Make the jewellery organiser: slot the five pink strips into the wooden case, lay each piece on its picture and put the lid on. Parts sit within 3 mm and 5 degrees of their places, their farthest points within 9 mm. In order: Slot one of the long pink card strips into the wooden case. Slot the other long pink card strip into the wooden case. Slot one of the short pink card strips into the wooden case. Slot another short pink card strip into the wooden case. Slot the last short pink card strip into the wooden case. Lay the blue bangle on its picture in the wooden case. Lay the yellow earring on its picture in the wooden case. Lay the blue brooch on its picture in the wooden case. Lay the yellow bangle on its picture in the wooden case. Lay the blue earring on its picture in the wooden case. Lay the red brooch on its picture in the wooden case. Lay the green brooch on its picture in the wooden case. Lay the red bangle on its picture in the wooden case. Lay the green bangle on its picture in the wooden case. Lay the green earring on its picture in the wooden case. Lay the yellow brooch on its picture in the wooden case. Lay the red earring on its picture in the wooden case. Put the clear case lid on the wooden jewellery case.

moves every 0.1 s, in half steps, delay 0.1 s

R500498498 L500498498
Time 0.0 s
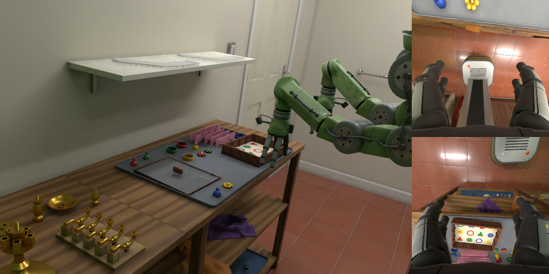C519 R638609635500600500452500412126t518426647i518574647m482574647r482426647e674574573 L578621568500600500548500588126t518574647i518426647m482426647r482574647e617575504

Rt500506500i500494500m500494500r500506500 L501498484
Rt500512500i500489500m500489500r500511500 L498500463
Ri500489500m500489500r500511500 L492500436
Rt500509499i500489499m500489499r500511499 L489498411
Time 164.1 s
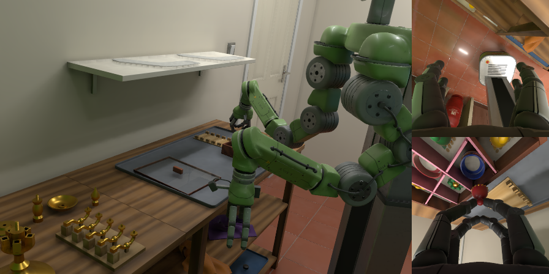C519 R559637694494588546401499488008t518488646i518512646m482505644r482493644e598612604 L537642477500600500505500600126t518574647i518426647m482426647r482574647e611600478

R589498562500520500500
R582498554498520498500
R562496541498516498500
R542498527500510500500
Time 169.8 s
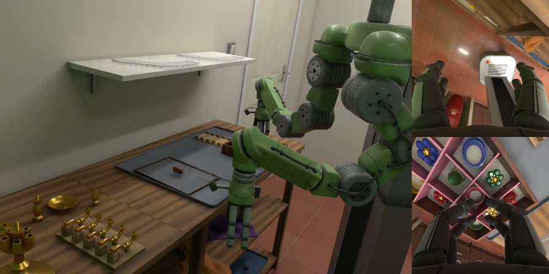C519 R585642687506600501491500600018t518483647i518517646m482516646r482483646e602605617 L537642477500600500505500600126t518574647i518426647m482426647r482574647e611601478

R505498485501524508500
R504498488499516506500
R501498494500508502500
hold
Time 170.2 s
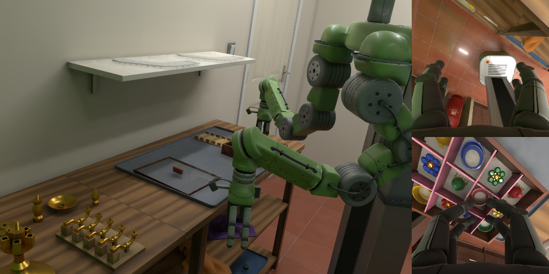C519 R586642684501600500507500600018t518483647i518517646m482516646r482483646e603607615 L537642477500600500505500600126t518574647i518426647m482426647r482574647e611601478

R500498498500500500500
hold
hold
Rt500508501i500498502m500499502r500502502
Rt500527499i500496506m500500506r500504506
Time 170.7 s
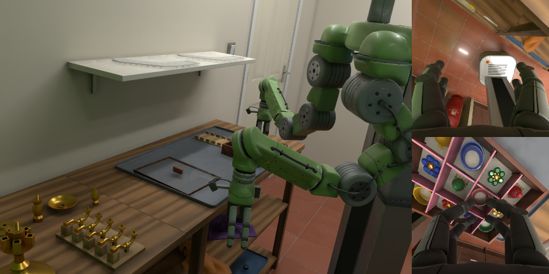C519 R586642684501600500507500600018t518483647i518517646m482516646r482483646e603606615 L537642477500600500505500600126t518574647i518426647m482426647r482574647e611601478

Rt500546491i500494507m500495508r500506507
Rt500549483i500494507m500497507r500505507
Ri500492503m500493503r500506503
Ri500485500
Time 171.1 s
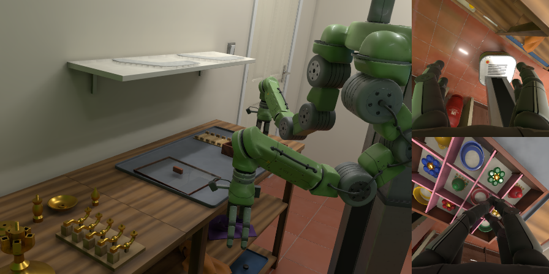C519 R586642684501600500507500600000t518519645i518528657m482515655r482486655e603606615 L537642477500600500505500600126t518574647i518426647m482426647r482574647e611601478

Rt500512492i500489500m500495500r500505499
Rt498509493i500480496m500494497r500505496
Rt493498498i500475484m500493486r500506485
Rt487487500i500478465m500495467r500501467
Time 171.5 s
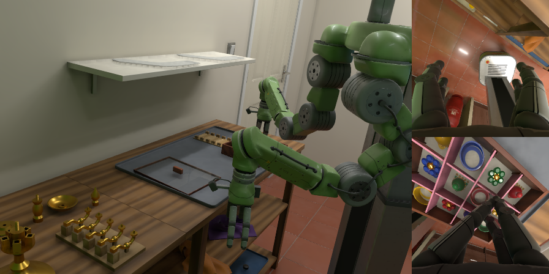C519 R586642684501600500507500600000t517520645i518529658m482508654r482494653e603606615 L537642477500600500505500600126t518574647i518426647m482426647r482574647e611601478

Rt485480501i500483455m500503458r500498459
Rt489481502i500490461m500505465r500496466
Rt496491500i500501478r500495482
Rt498496500m500502496r500496494
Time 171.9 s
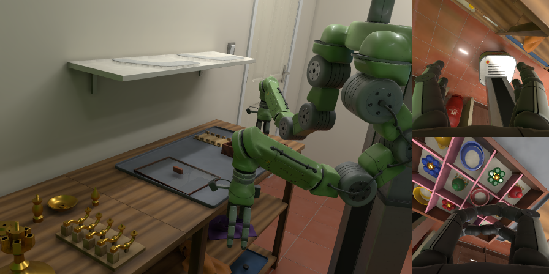C519 R586642684501600500507500600000t502501646i518510614m482509612r482492612e603606615 L537642477500600500505500600126t518574647i518426647m482426647r482574647e611601478

Ri500501497m500502498r500497498
R502502498m500501498
R504524499t499500500
R504544499502502502500i500499499e506524491
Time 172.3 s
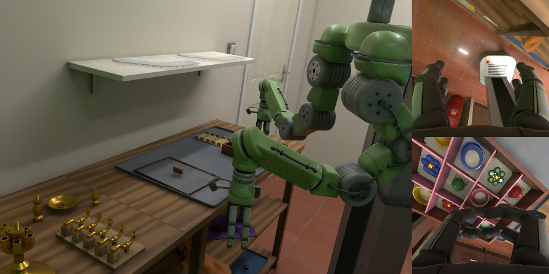C519 R586643684501600500507500600000t501498646i518512609m482511609r482489608e603607615 L537642477500600500505500600126t518574647i518426647m482426647r482574647e611601478

R502548498t500501500
R502538498t500502501i500499499
R502526498t500501501
R502518498
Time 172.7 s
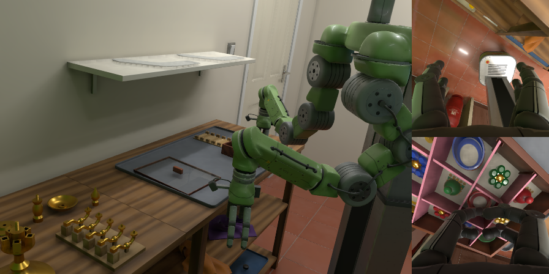C519 R586652684500600500508500600000t500500647i518512608m482511608r482488608e604611613 L537642477500600500505500600126t518574647i518426647m482426647r482574647e611601478

R505508497
R507502497
hold
R506498499
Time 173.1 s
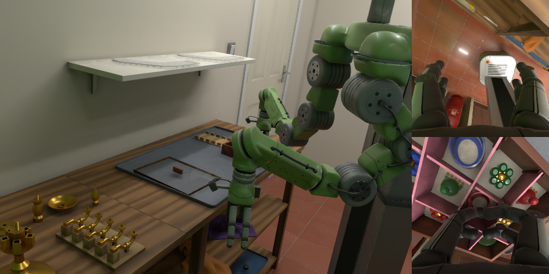C519 R587654684500600500508500600000t500500647i518512608m482511608r482488608e605612612 L537642477500600500505500600126t518574647i518426647m482426647r482574647e611601478

R508498499
R508498499
R508498499
R507498497
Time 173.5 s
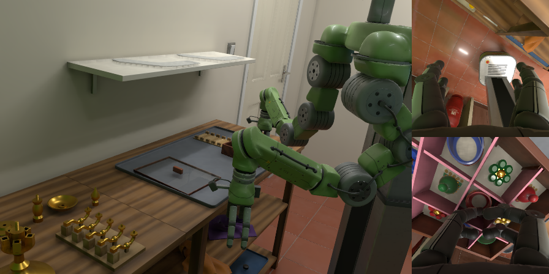C519 R588654684500600500508500600000t500500647i518511608m482511608r482488608e605612612 L537642477500600500505500600126t518574647i518426647m482426647r482574647e611601478

R505498497
R502498498
R500492498
R498484498
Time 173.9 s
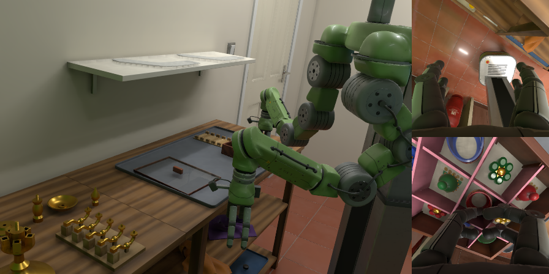C519 R588654684500600500508500600000t500500647i518511608m482511608r482488608e605612612 L537642477500600500505500600126t518574647i518426647m482426647r482574647e611601478

R498470498
R498458498
R500450498
R500452498
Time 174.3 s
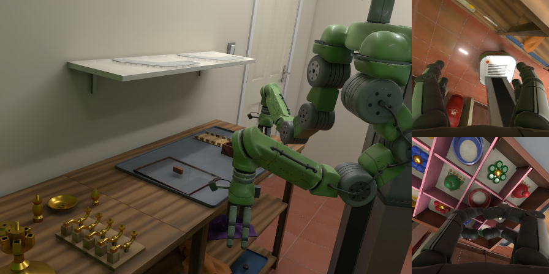C519 R588647684500600501508499600000t500500647i518511608m482511608r482488608e605610613 L537642477500600500505500600126t518574647i518426647m482426647r482574647e611601478

R502468498
hold
hold
hold
R491498490500492500500
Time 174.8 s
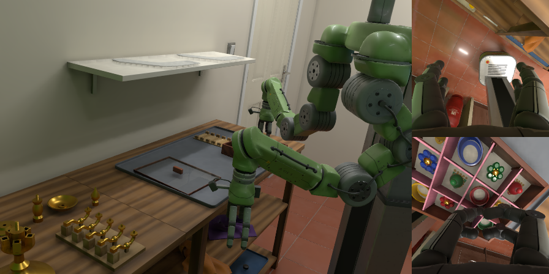C519 R588642684500600500508500600000t500500647i518511608m482511608r482488608e605607614 L537642477500600500505500600126t518574647i518426647m482426647r482574647e611601478

R481498481500484500500
R471498469500474500500
R462498461500468500500
R457496456500462500500
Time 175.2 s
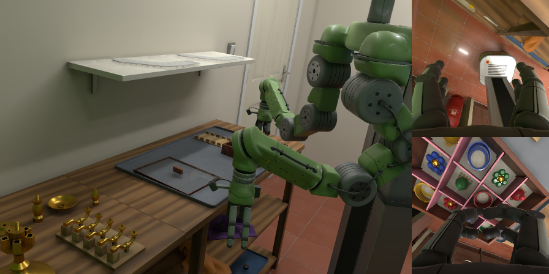C519 R585642681500600500498500600000t500500647i518511608m482511608r482488608e604607612 L537642477500600500505500600126t518574647i518426647m482426647r482574647e611601478

R455496456500460500500
R455496456500460500500
R455498456498462502500
R457498456498462502500
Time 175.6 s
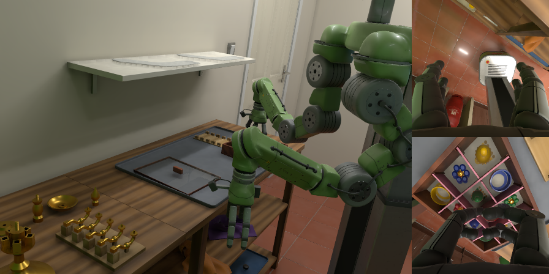C519 R575642673500600501471499596000t500500647i518511608m482511608r482488608e602607605 L537642477500600500505500600126t518574647i518426647m482426647r482574647e611601478

R457498456500462500500
R459498457500464500500
R462496461500466500500
R470498471500474502500
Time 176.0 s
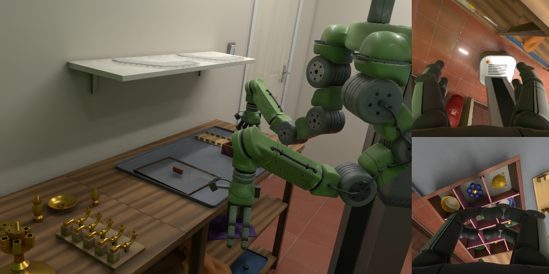C519 R566642664500600500446500584000t500500647i518511608m482511608r482488608e600606601 L537642477500600500505500600126t518574647i518426647m482426647r482574647e611601478

R481498481500482502500
R492498488
Re504456488
hold
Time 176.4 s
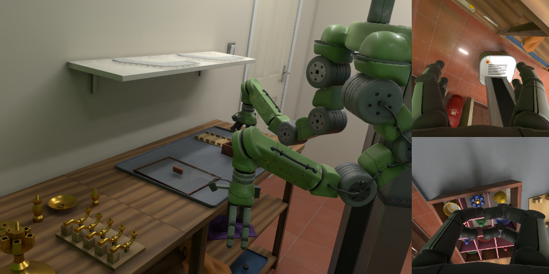C519 R561641659500600500435500576000t500500647i518511608m482511608r482488608e600606598 L537642477500600500505500600126t518574647i518426647m482426647r482574647e611601478

hold
hold
R500522498
R500546498500500498500e503522494
R500550498
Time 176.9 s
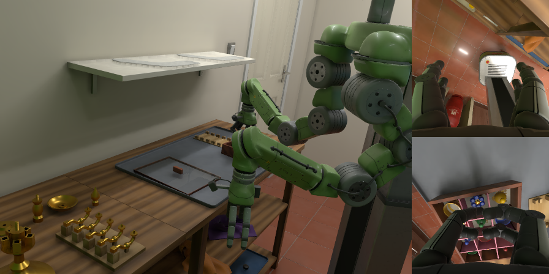C519 R561643659500600500435500576000t500500647i518511608m482511608r482488608e600607598 L537642477500600500505500600126t518574647i518426647m482426647r482574647e611601478

R500540498500500500500
R500528498
R502518498
R504508499
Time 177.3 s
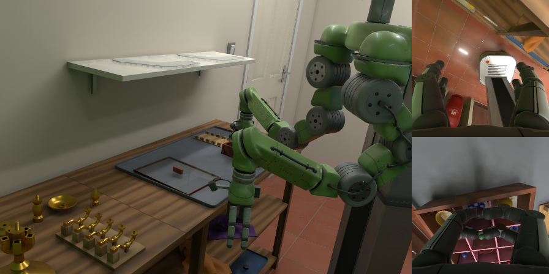C519 R561652659500600500435501576000t500500647i518511608m482511608r482488608e600611597 L537642477500600500505500600126t518574647i518426647m482426647r482574647e611601478

R508502499
R509498497
R509498497
R509498497
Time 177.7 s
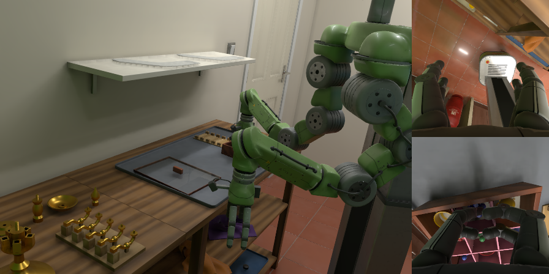C519 R562653659500600500435500576000t500500647i518511608m482511608r482488608e601612597 L537642477500600500505500600126t518574647i518426647m482426647r482574647e611601478

hold
R504498499
hold
R500494500
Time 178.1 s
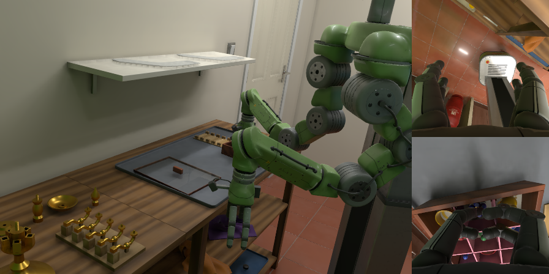C519 R563653659500600500435500576000t500500647i518511608m482511608r482488608e601612596 L537642477500600500505500600126t518574647i518426647m482426647r482574647e611601478

R498486500
R498470500
R500458498
R502450498
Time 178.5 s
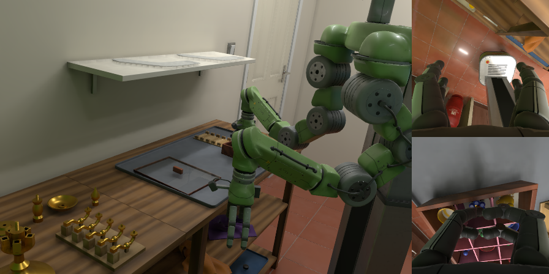C519 R562649659500600500435500576000t500500647i518511608m482511608r482488608e601611597 L537642477500600500505500600126t518574647i518426647m482426647r482574647e611601478

R502452498
R502468498
hold
hold
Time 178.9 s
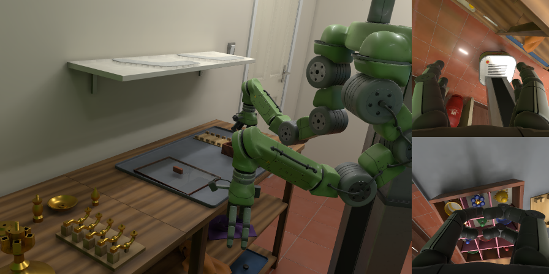C519 R562642659500600500435500576000t500500647i518511608m482511608r482488608e600606598 L537642477500600500505500600126t518574647i518426647m482426647r482574647e611601478

hold
hold
hold
R502498500
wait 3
B498504500
B494515500
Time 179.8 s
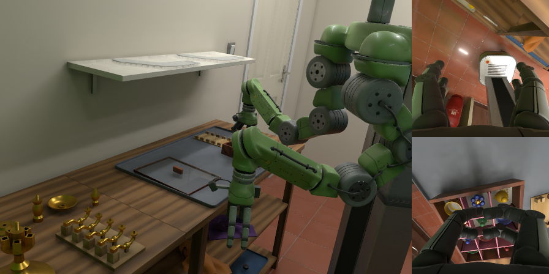C519 R562642659500600500435500576000t500500647i518511608m482511608r482488608e600605598 L537642477500600500505500600126t518574647i518426647m482426647r482574647e611601478

B488529500
B485537500
B486534500
B491522500
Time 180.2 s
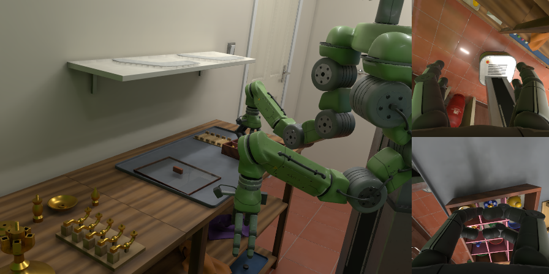C519 R566642648500600500435500576000t500500647i518511608m482511608r482488608e604605588 L541642465500600500505500600126t518574647i518426647m482426647r482574647e615601469

hold
hold
hold
hold
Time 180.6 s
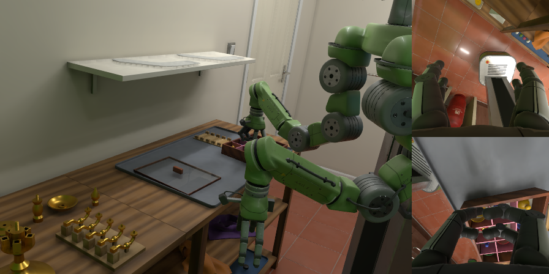C519 R568641644500600500435500576000t500500647i518511608m482511608r482488608e606606583 L543642461500600500505500600126t518574647i518426647m482426647r482574647e617601462

hold
hold
hold
hold
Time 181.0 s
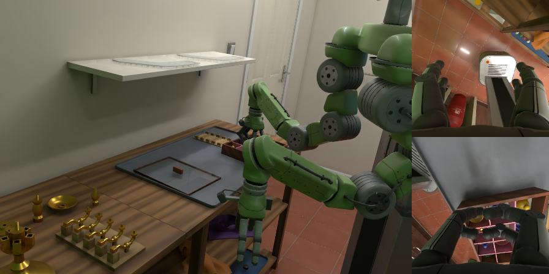C519 R568641644500600500435500576000t500500647i518511608m482511608r482488608e606605583 L543642461500600500505500600126t518574647i518426647m482426647r482574647e617601463

hold
hold
R507500505500492500500
R515498505500482500500e506490499
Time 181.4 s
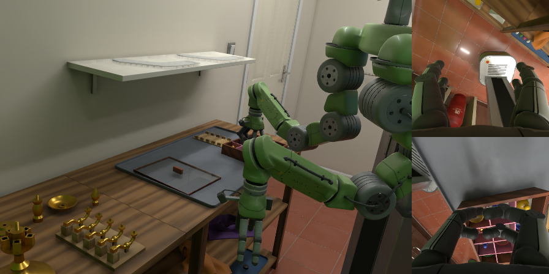C519 R568642644500600500435500576000t500500647i518511608m482511608r482488608e606605583 L543642462500600500505500600126t518574647i518426647m482426647r482574647e617601463

R523500508500472500500
R528500513500466500500
R530504515500464500500
R528502515500464502500
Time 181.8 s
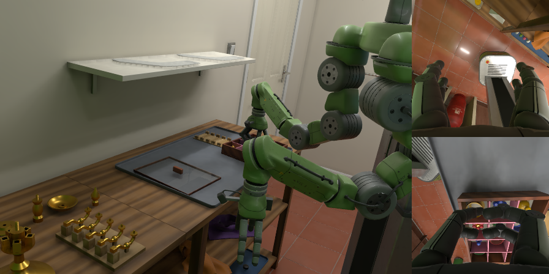C519 R572642647500600500421501561000t500500647i518511608m482511608r482488608e607604583 L543642462500600500505500600126t518574647i518426647m482426647r482574647e617600463

R522502512500472500500
R517500507500480500500
hold
hold
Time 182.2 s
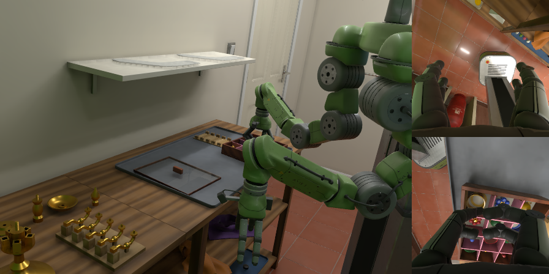C519 R576643649500600499411500546000t500500647i518511608m482511608r482488608e608603583 L543642462500600500505500600126t518574647i518426647m482426647r482574647e617600463

hold
R500498500
hold
R502510498502500500500
R503530494
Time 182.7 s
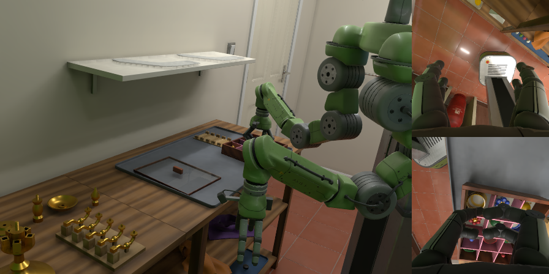C519 R576642649500600499411500546000t500500647i518511608m482511608r482488608e608603584 L543642462500600500505500600126t518574647i518426647m482426647r482574647e617600463

R503544494
R501542496
R500534498
R500522500
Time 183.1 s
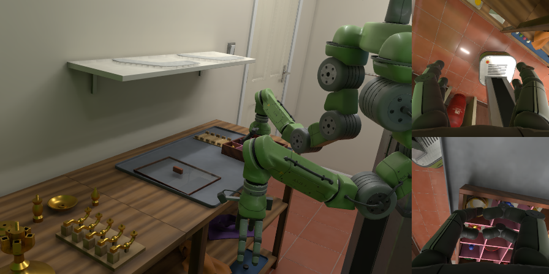C519 R576650649500600500411500546000t500500647i518511608m482511608r482488608e609607582 L543642462500600500505500600126t518574647i518426647m482426647r482574647e617600463

R502514498
R500506498
R498500498
R496496499
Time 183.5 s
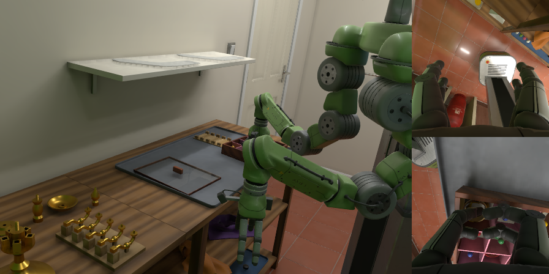C519 R576654649500600500411500546000t500500647i518511608m482511608r482488608e609609581 L543642462500600500505500600126t518574647i518426647m482426647r482574647e617600463

R496498499
R494498499
hold
R496498497
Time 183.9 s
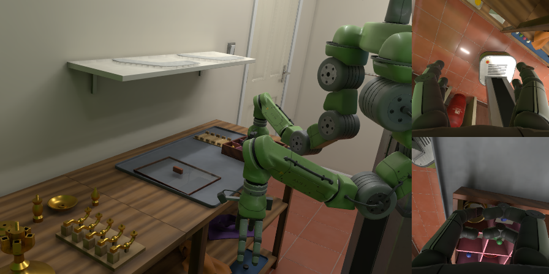C519 R575654649500600500411500546000t500500647i518511608m482511608r482488608e608609582 L543642462500600500505500600126t518574647i518426647m482426647r482574647e617600463

R496500497
R494498497
hold
hold
